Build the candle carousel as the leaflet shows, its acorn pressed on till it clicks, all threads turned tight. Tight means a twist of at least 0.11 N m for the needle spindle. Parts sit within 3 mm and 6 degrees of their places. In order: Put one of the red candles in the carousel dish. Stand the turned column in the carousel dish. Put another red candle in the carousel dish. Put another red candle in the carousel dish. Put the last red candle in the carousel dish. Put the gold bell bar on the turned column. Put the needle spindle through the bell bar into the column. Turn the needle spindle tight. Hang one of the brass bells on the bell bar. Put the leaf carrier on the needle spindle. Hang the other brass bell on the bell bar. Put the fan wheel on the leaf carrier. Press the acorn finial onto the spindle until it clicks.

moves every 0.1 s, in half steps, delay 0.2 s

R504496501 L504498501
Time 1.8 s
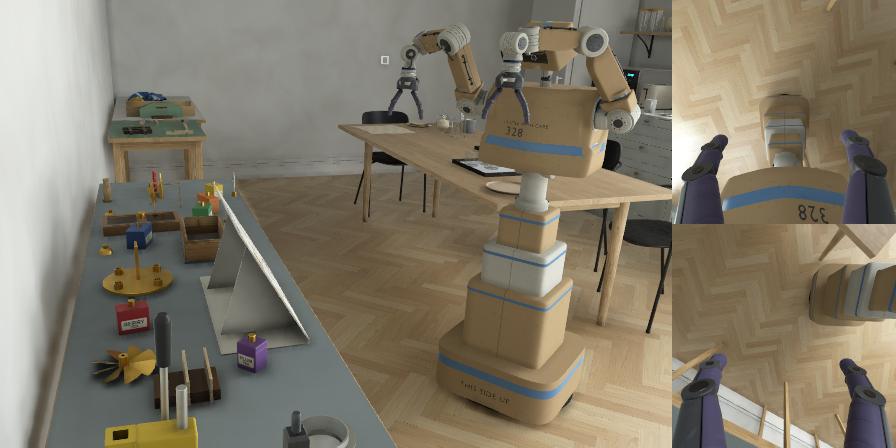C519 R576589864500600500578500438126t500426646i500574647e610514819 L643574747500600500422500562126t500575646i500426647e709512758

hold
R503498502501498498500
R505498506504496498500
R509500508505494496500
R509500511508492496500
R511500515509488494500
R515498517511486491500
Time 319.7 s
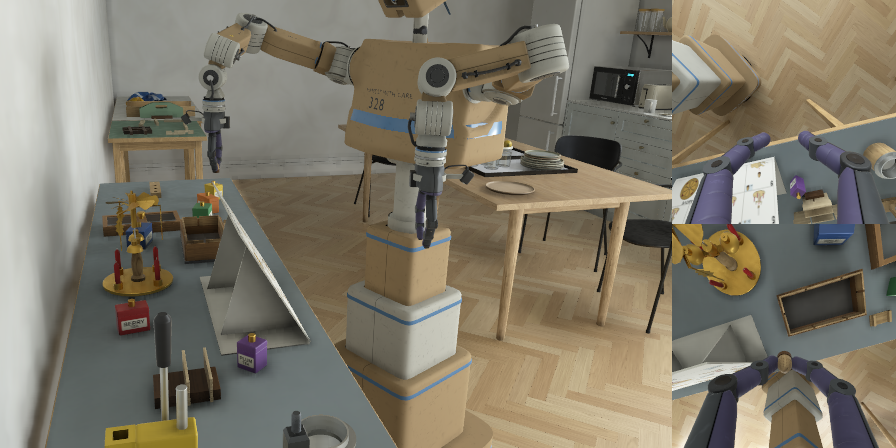C519 R421600651500600500504500600011t500487645i500514646e439513699 L546605531500600500509500400032t500525646i500476647e596516540

B541500515
B542499515
B542499515
B540499514
B536500513
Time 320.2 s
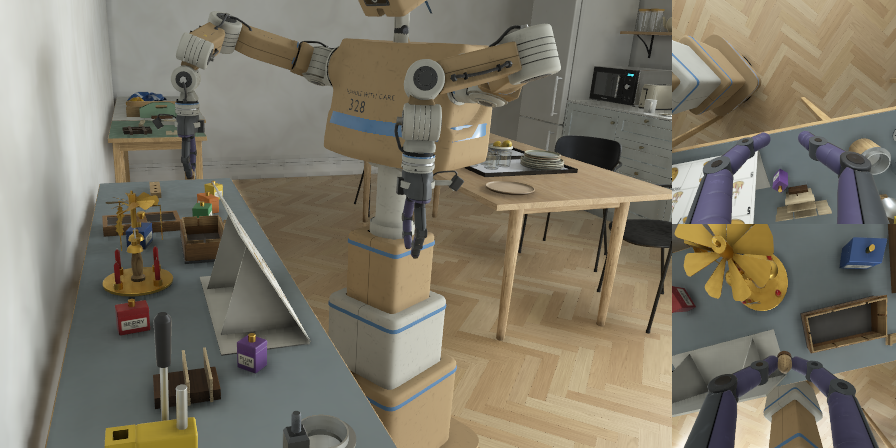C519 R406600629500600500498500600011t500487645i500514646e419513676 L537606516500600500514500401032t500525646i500476647e586516526

B532500512
B528500510
B522499508
B515499505
hold
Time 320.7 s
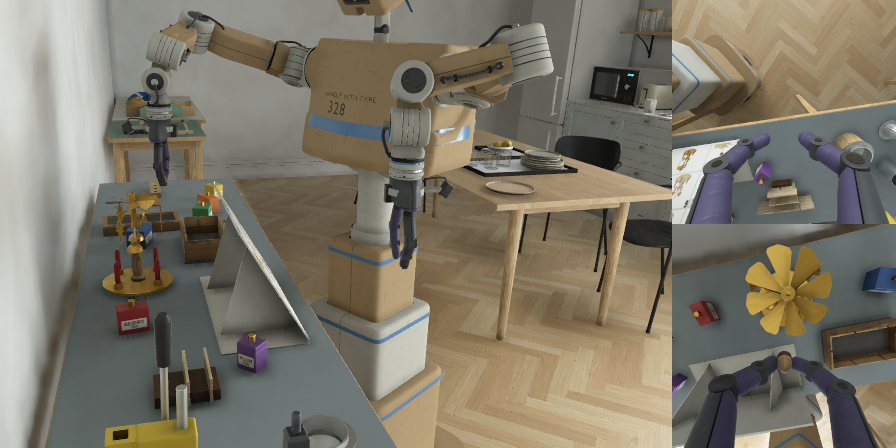C519 R396599612500600500494500600011t500487645i500514646e409513662 L532605504500600500518500402032t500525646i500476647e581516518

hold
hold
hold
hold
hold
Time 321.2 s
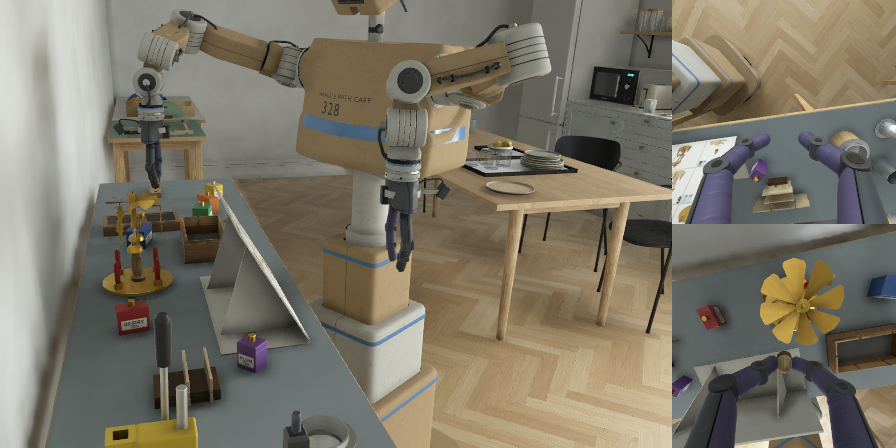C519 R393599608500600500493500600011t500487645i500514646e406513658 L531605502500600500519500402032t500525646i500476647e579516516

hold
hold
R493492512
R478488521
R462478531503502499500
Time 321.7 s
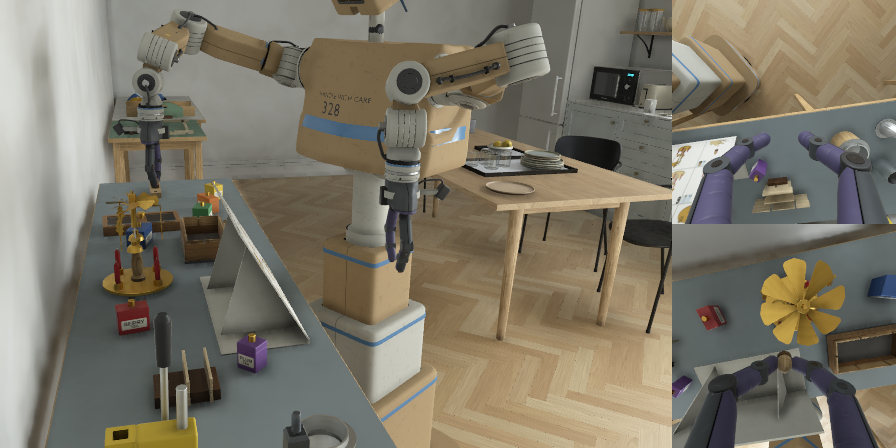C519 R393600608500600500493500600011t500487645i500514646e406513659 L530606501500600500519500402032t500525646i500476647e579516516

R455470536
R455472538502502501500
R460484534502502501500
R473500525
R487512513
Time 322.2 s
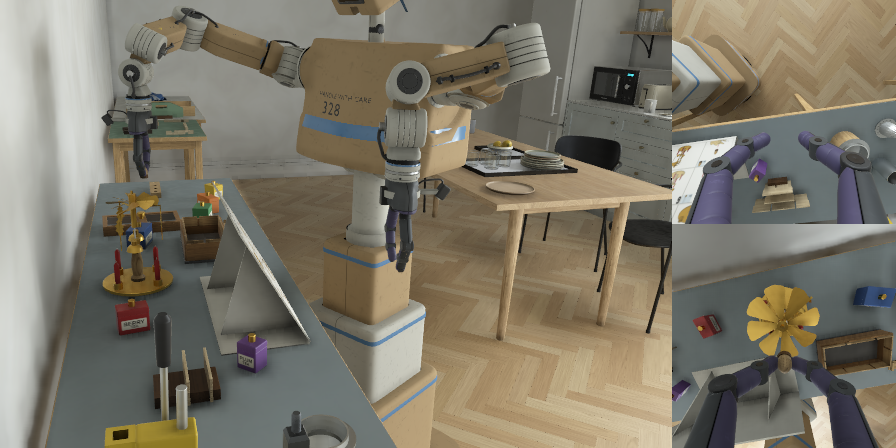C519 R383594616500600502495498600011t500487645i500514646e405511663 L530606501500600500519500402032t500525646i500476647e579516516

R498510508
hold
R503498502
hold
hold
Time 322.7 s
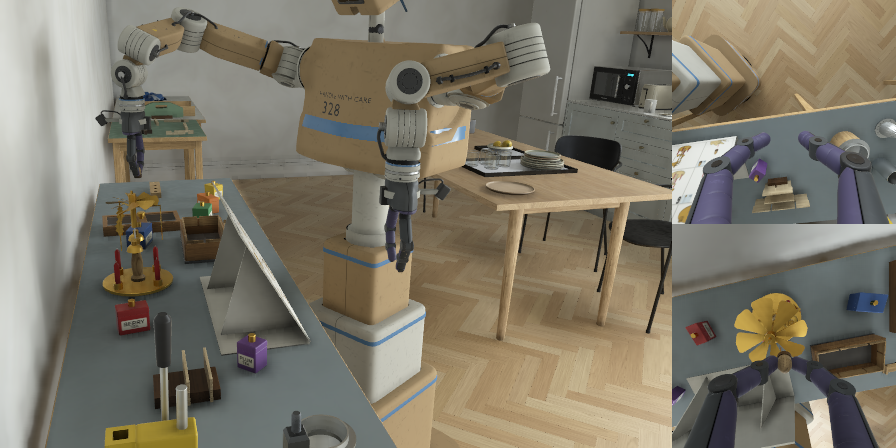C519 R379596618500600502495498600011t500487645i500514646e405512663 L530606502500600500519500402032t500525646i500476647e579516516

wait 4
R497490493
R492484486
R490486478
R489494477498502499500t500519491i500469483
R493504484
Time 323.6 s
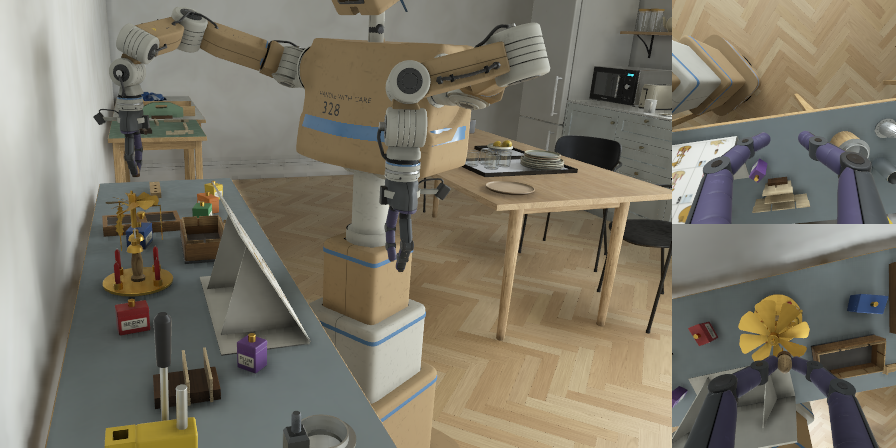C519 R378595617500600502495498600011t500487645i500514646e406512660 L530605502500600500519500402032t500525646i500476647e579516516

R499512495
hold
R502502504
R502498504
hold
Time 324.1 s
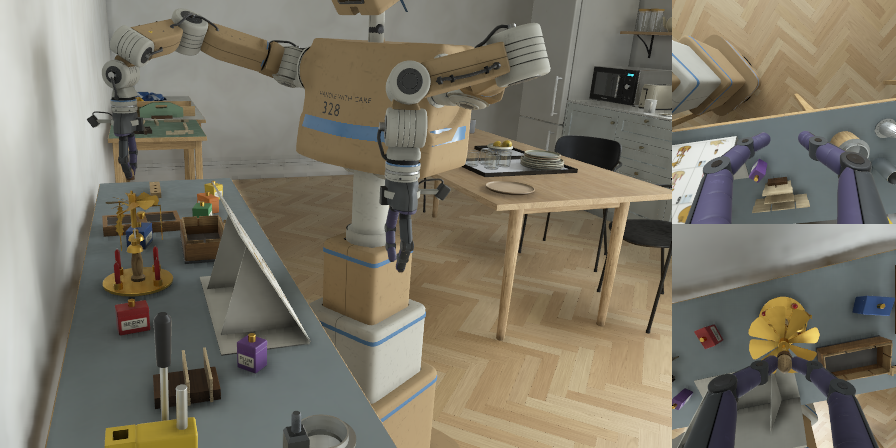C519 R377596613501600502496498600011t500487645i500514646e407513656 L530606502500600500519500402032t500525646i500476647e579516516

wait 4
R503500502
R503502502
R503504502
R501506503
R501508503
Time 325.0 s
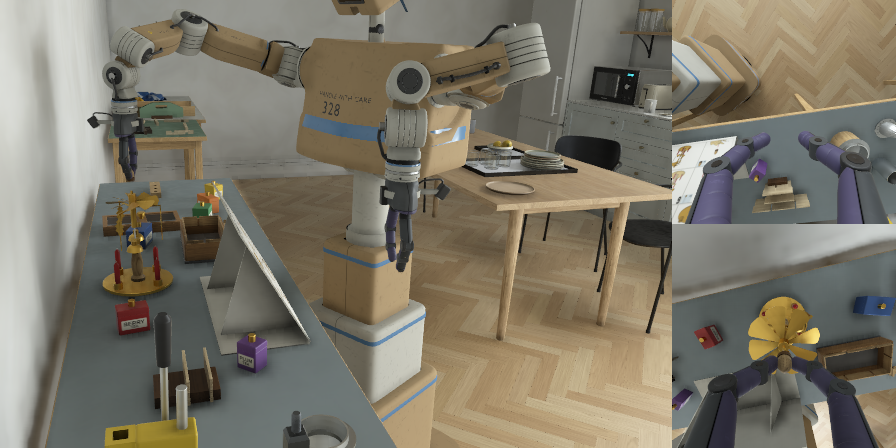C519 R377597613501600502496498600011t500487645i500514646e406514656 L530606502500600500519500402032t500525646i500476647e579516516

R502510504499500502500
R503510502
R503510502
R503508502
R502508504
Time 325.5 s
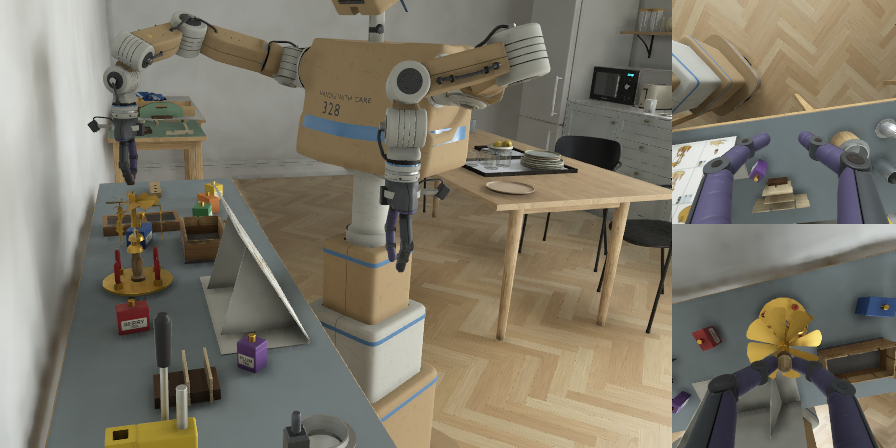C519 R377600613500600501496499600011t500487645i500514646e406515656 L530606502500600500519500402032t500525646i500476647e579516516

R502506504
R503504502
R503504502
R502506504
R502508504
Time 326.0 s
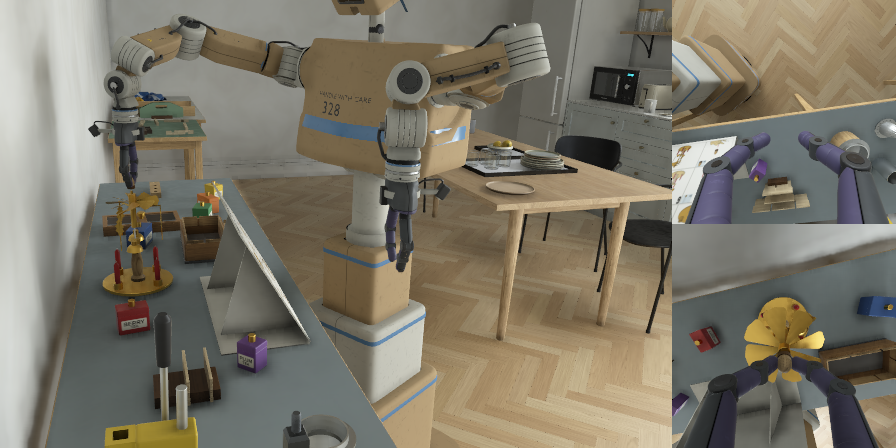C519 R377602613500600501496499600011t500487645i500514646e405517656 L530606502500600500519500402032t500525646i500476647e579516516

R502508504
R503506502
R502506501
R502506501
hold
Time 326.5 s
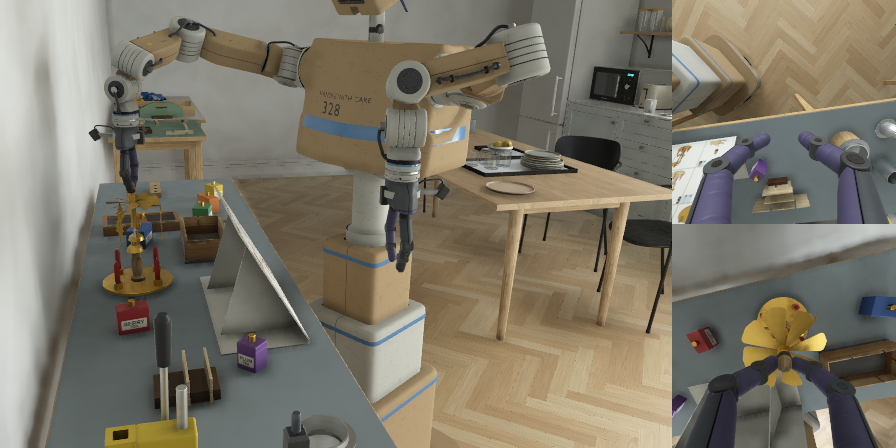C519 R377604613500600501496499600011t500487645i500514646e405518656 L530606502500600500519500402032t500525646i500476647e579516516

hold
R502504504
R504506505
R504508505
R501512505
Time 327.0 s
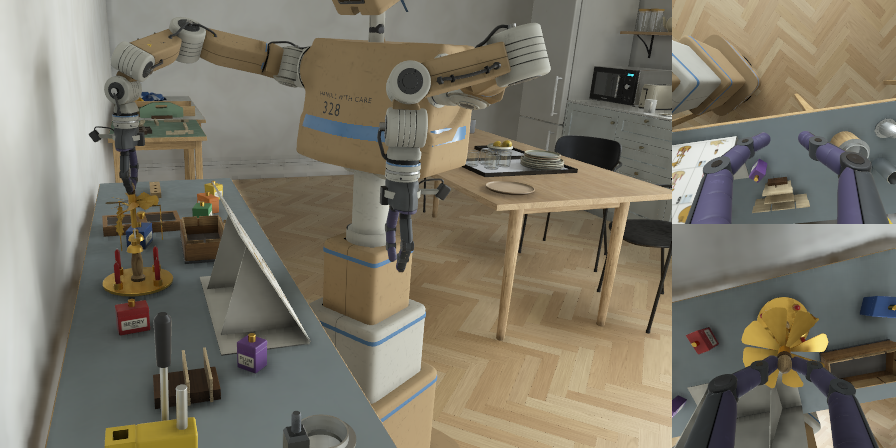C519 R377605613500600501496499600011t500487645i500514646e405518656 L530606501500600500519500402032t500525646i500476647e579516516

R501514505
R501516505
R501516505
R501516505t500520491i500470485
hold
R500498504
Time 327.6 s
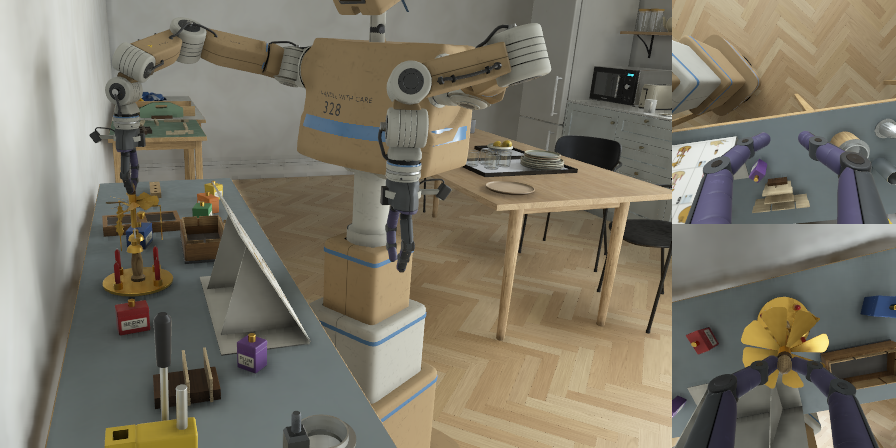C519 R377606613499600501496499600010t500487645i500514645e405519656 L531606501500600500519500402032t500525646i500476647e579516516

hold
hold
hold
hold
R502502504
